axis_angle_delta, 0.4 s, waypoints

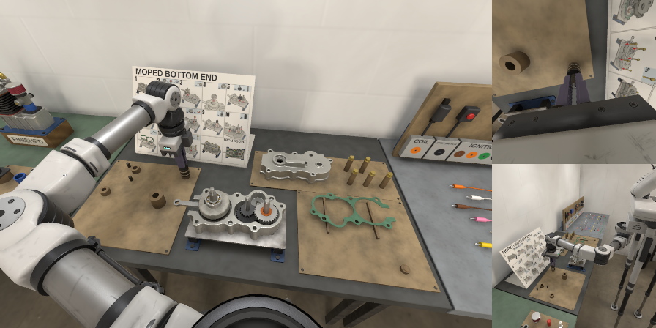R 722 267 894, -1 0 -100, 100 -1 -1, 9. Base. Camera 251 10 1388, 70 8 -71, 12 -99 0

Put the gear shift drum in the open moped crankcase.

position: -0.3 -0.4 2.9; gripper: 0.0
